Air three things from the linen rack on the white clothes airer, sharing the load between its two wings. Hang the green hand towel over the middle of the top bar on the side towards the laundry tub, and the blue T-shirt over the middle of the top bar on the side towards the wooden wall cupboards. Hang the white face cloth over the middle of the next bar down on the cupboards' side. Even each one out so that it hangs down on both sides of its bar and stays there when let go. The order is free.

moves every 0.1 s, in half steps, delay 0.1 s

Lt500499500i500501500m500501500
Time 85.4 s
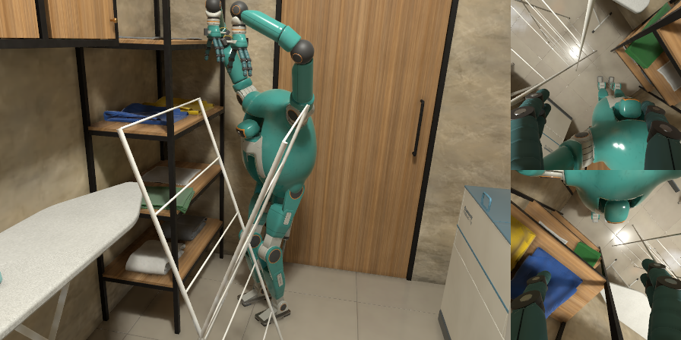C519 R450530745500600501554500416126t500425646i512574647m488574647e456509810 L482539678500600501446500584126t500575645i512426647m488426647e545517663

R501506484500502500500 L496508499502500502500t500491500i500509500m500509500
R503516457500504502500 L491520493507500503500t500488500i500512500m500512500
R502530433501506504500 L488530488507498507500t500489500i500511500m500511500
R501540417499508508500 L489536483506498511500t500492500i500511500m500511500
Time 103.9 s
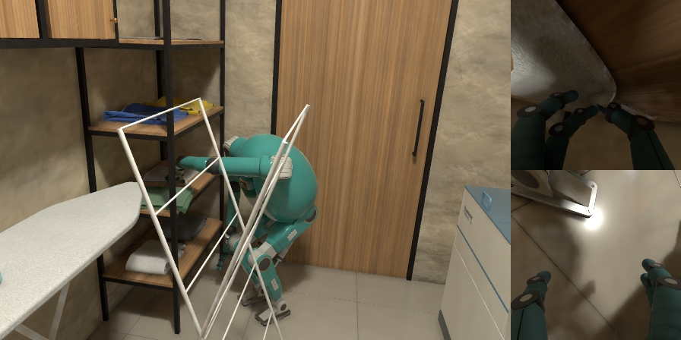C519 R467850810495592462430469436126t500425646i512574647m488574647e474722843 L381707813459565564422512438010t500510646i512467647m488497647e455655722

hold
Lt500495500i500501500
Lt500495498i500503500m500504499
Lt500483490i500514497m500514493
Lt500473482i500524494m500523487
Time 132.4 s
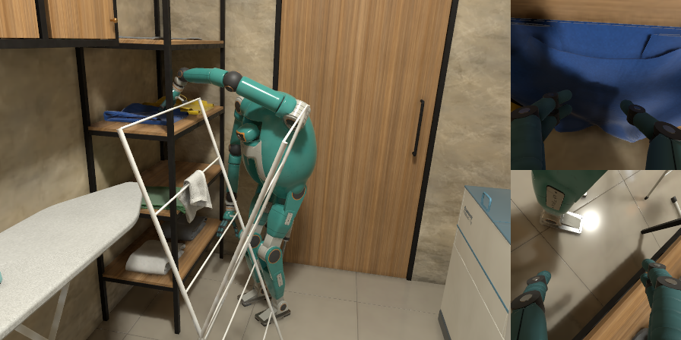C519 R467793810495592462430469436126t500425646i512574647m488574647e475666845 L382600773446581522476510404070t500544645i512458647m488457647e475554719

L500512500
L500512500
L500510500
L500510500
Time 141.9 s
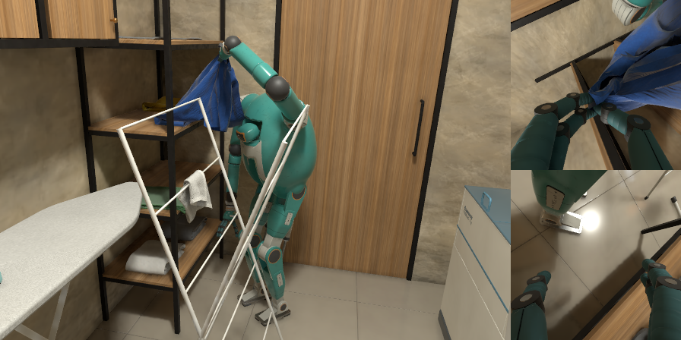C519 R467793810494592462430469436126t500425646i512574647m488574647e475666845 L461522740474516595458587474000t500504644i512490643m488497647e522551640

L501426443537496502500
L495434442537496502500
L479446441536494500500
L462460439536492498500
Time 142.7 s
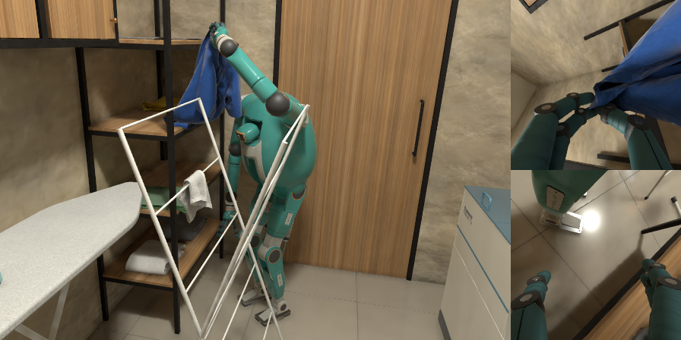C519 R467793810495592462430469436126t500425646i512574647m488574647e475666845 L450498714463467587457589516000t500504644i512490643m488497647e521566634

L431498432534484495500
L431500434534484495500
L433502436534484495500
L433502436533484493500
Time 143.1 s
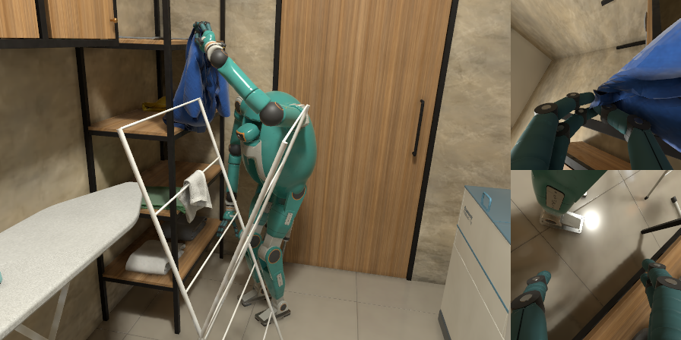C519 R467793810494592462430469436126t500425646i512574647m488574647e475666845 L433498697451447569458584535000t500503644i512490643m488498647e513578635

L430502440533484493500m500527484
L433502444532484495500
L445500432532482495500
L465494416532482495500
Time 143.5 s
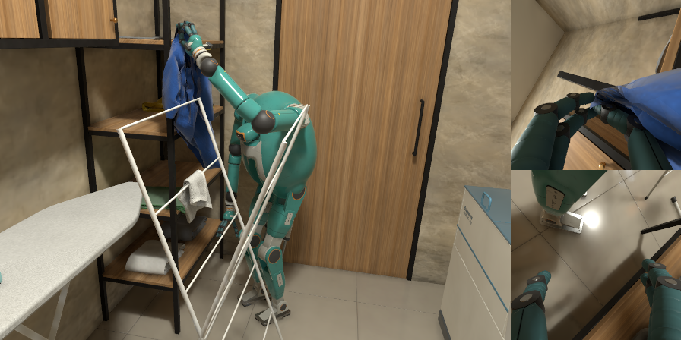C519 R467793810495592462430469436126t500425646i512574647m488574647e475666845 L420498685443436551457577547000t500503644i512490643m488498646e507584637

L481492406532484497500
L490490400530484497500
L490492400528484498500
L492490400528486500500
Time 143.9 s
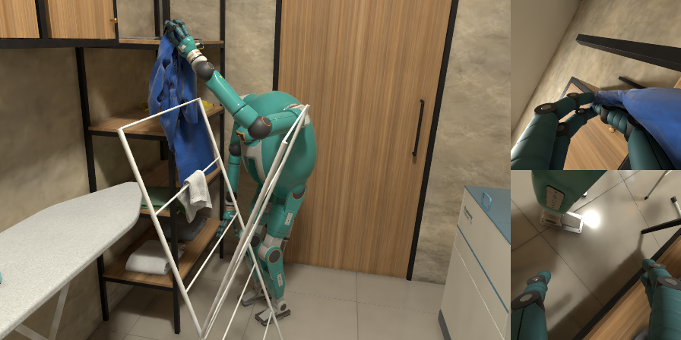C519 R467793810494592462430469436126t500425646i512574647m488574647e475666845 L414497665436429528453566558000t500503644i512490643m488498646e505589638

L485492401528486498500
L479492402528484496500
L473492405528484496500
L469496406528484496500
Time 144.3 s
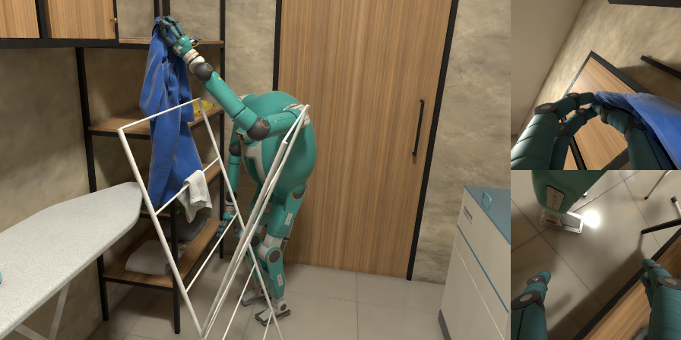C519 R467793810494592462430469436126t500425646i512574647m488574647e475666845 L410495640432427504447553565000t500503644i512490643m488499646e502590640

L467498406528482496500
L467500406529482493500
L467502406531482493500
L471504407531482493500
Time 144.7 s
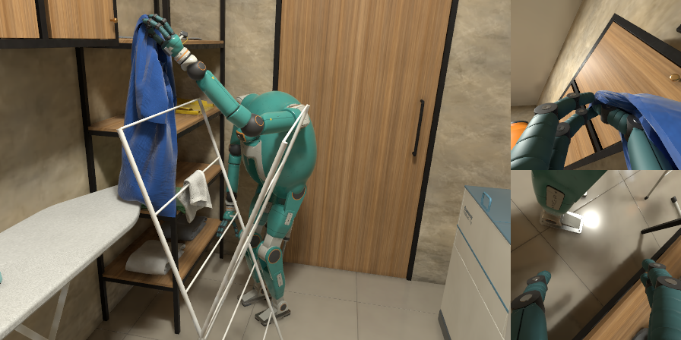C519 R467793810494592462430469436126t500425646i512574647m488574647e475666845 L403495618430432480440542568000t500504644i512490643m488499646e495585646

L477510415531482493500e472466529
L484514422529484493500
L491520433528486496500
L499520443524488496500
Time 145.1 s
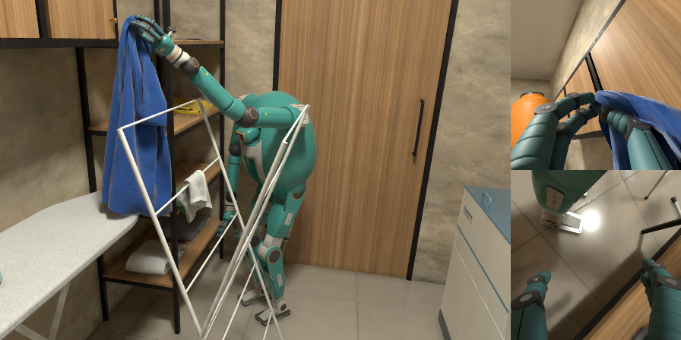C519 R467793810494592462430469436126t500425646i512574647m488574647e475666846 L398498599430442458434530569000t500504644i512490643m488499646e490578651

L505520457520490497500
L513516466514490500500
L509510480508494501500
L503502493504498499500
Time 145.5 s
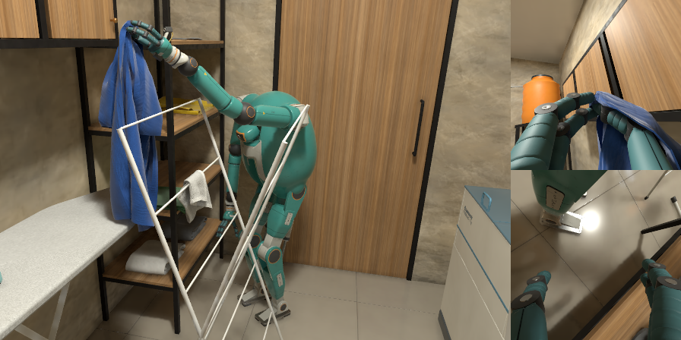C519 R467793810494592462430469436126t500425646i512574647m488574647e475666846 L400502591433448447429523567000t500504644i512490643m488499646e489578653

hold
hold
hold
hold
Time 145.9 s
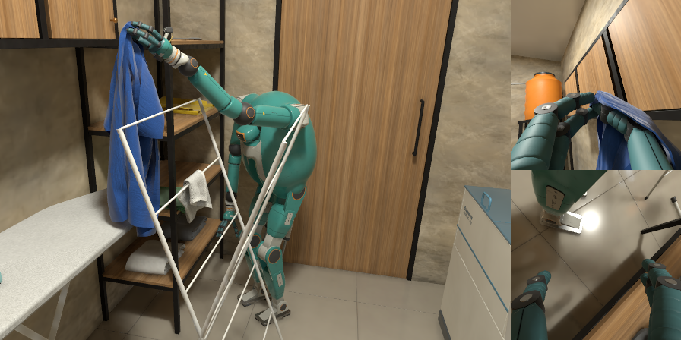C519 R467793810494592462430469436126t500425646i512574647m488574647e475666846 L400502590433449446429522567000t500504644i512490643m488499646e489578653

hold
hold
L522506486506494501500
L544516473513488504500
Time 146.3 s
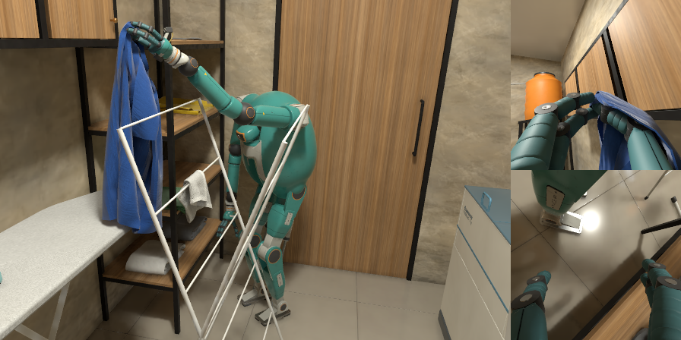C519 R467793810494592462430469436126t500425646i512574647m488574647e475666846 L400502590433449446429522567000t500504644i512490643m488499646e489578653

L559524464515484506500
L567526463517482505500
L574528466519480505500
L574530468519480507500e509542493
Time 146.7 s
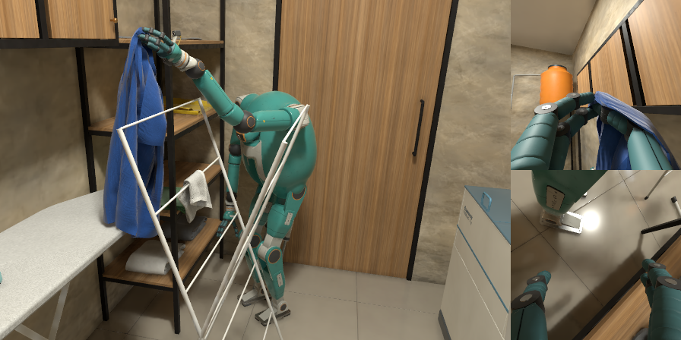C519 R467793810495592462430469436126t500425646i512574647m488574647e475666846 L412507583441453434422513561000t500504644i512490643m488499646e490587651

L574532470519480507500
L575532472519480505500
L573534476521482505500
L574534478521482505500
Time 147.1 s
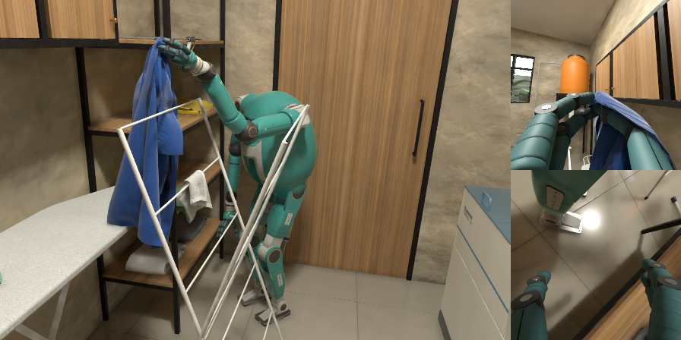C519 R467793810494592462430469436126t500425646i512574647m488574647e475666846 L428514576453461420413502550000t500504644i512490643m488499646e492596649

L574534478521482505500
L574538478521482505500
L574540480521484505500
L570544483521484505500e513524494
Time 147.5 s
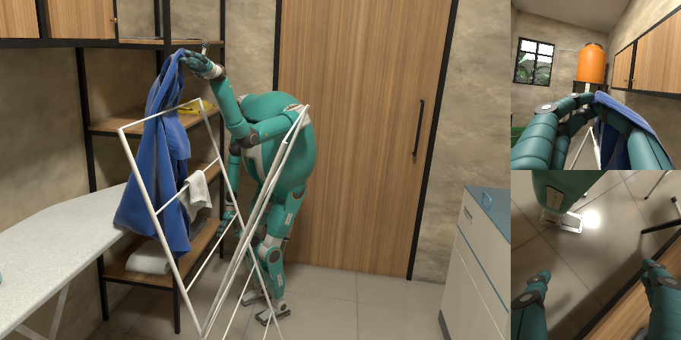C519 R467793810494592462430469436126t500425646i512574647m488574647e475666845 L445522571465473410408492538000t500504644i512490643m488500646e493602649

L571544485521484503500
L570546483521484503500
L568546483523486505500
L569548485523486505500
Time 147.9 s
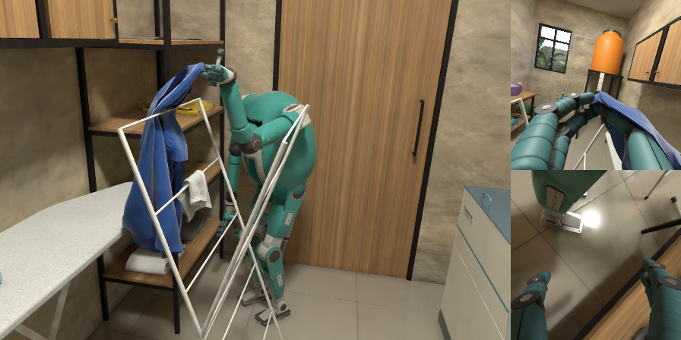C519 R467793810494592462430469436126t500425646i512574647m488574647e475666845 L461532567476486404405485526000t500504644i512490643m488500646e496607648

L571548487523486505500
L569550485523488505500
L569550485523488505500
L569552485523486505500
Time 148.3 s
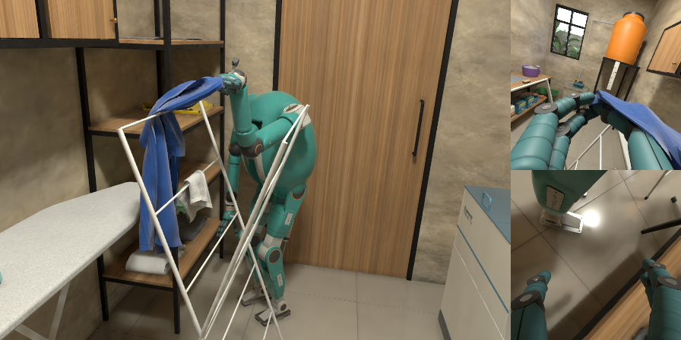C519 R467793810495592462430469436126t500425646i512574647m488574647e475666845 L477544564487504401403477512000t500504644i512490643m488500646e498612647

L567552486523488505500
L565554486523488505500e519512489
L559560489523488505500
L549568488525490504500
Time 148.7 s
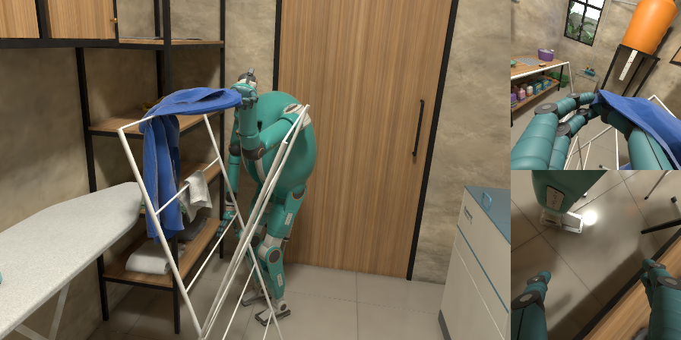C519 R467793810495592462430469436126t500425646i512574647m488574647e475666846 L492557561495520402404473499000t500504644i512490643m488500645e501615645

L529574493525492504500
L510582496527494502500
L498586498527496502500
L492586501525496504500
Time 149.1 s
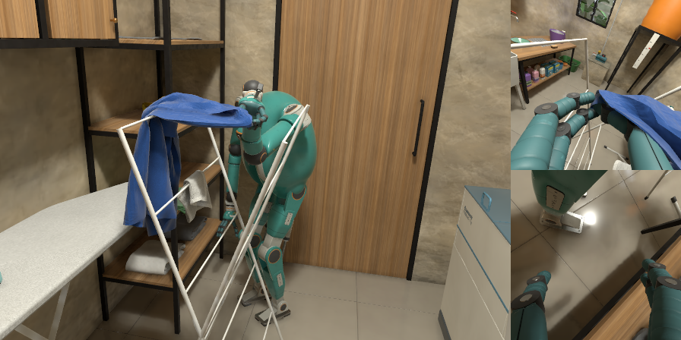C519 R467793810495592462430469436126t500425646i512574647m488574647e475666846 L497571560499535406404472490000t500504644i512490643m488500645e502618647

L488586502525496504500e498522514
L485584504527496502500e500520512
L485584504527496502500m500524486
L482586503527496502500
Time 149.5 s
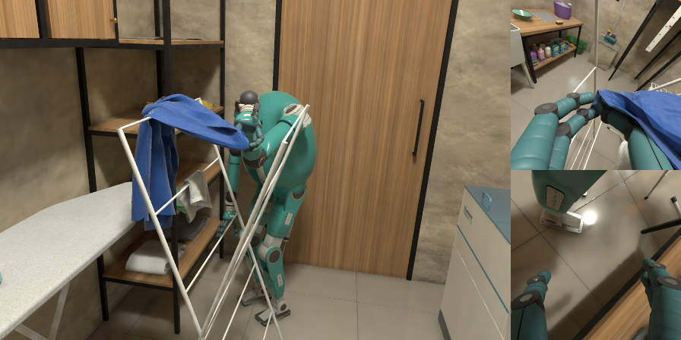C519 R467793810494592462430469436126t500425646i512574647m488574647e475666845 L494590561500552414405472483000t500504644i512491643m488501645e501623650

L483584505527496504500
L481582507525498504500
L483576507523498503500
L483566507521498503500
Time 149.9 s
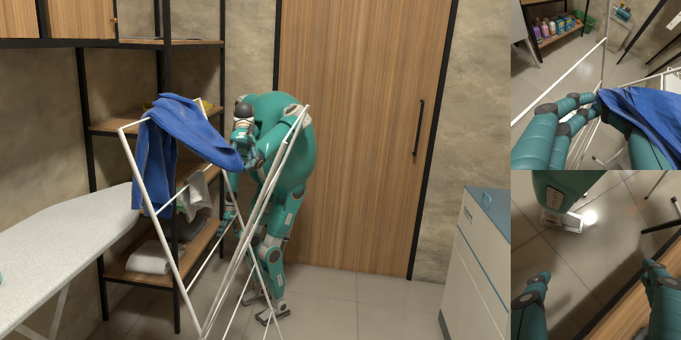C519 R467793810495592462430469436126t500425646i512574647m488574647e475666845 L490611563501568427407474475000t500504644i512490643m488501645e499627654

L486554504516498501500
L490544504512498500500
L496526503508498501500
hold
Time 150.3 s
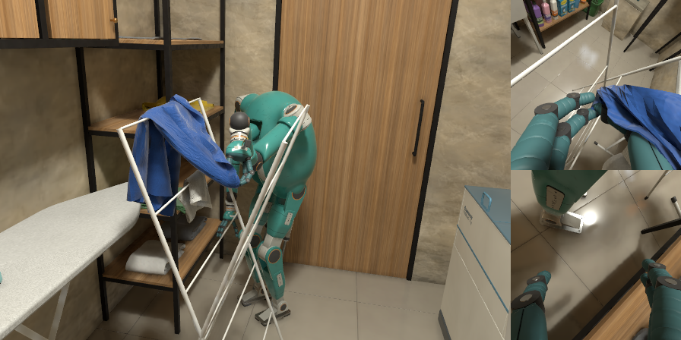C519 R467793810495592462430469436126t500425646i512574647m488574647e475666845 L487621564501575434407476471000t500504644i512490643m488501645e498628656

L500498500
hold
hold
hold
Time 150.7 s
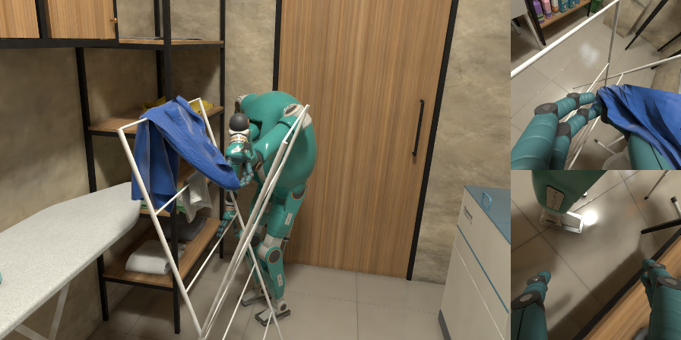C519 R467793810494592462430469436126t500425646i512574647m488574647e475666845 L487622564501576435408476470000t500504644i512490643m488501645e498628656

hold
hold
hold
hold
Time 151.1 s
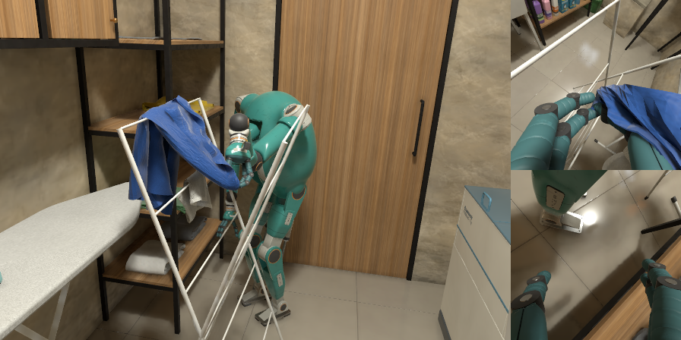C519 R467793810494592462430469436126t500425646i512574647m488574647e475666845 L487622564501576435408476470000t500504644i512490643m488501645e498628656

hold
Lt500475482i500512494m500521487
Lt500490493i500502499m500505496
Lt500514500i500488503m500483501
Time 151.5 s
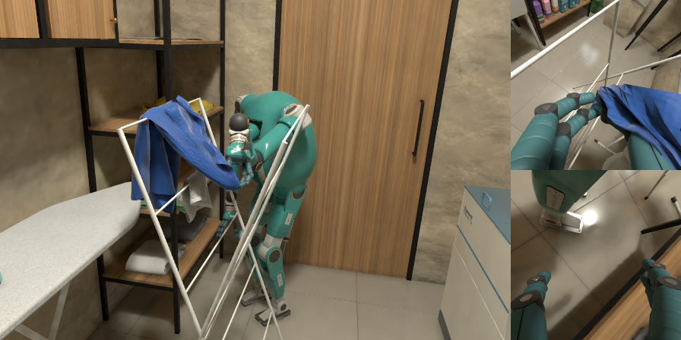C519 R467793810494592462430469436126t500425646i512574647m488574647e475666845 L487622564501576435408476470000t500504644i512490643m488501645e498628656

Lt500523502i500481504m500476502
Lt500529503i500480503m500474502
Lt500524501i500489501m500478500
Lt500512500m500489500
